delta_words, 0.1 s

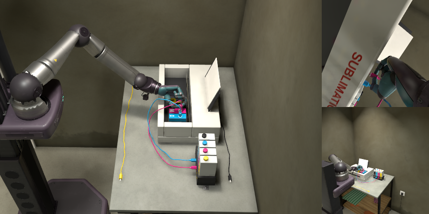R 99 1290 1214, 53 23 -81, 83 4 56, 2, tips 18 34 107, 19 56 109, 6 46 63, -10 44 56, -22 42 51. Base. Camera 1448, 0 73 69, 100 0 0

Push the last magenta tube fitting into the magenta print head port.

R left 4 tipaway 0 close 2t501513492i503484488m500500499r500501499l500501499 B500500500
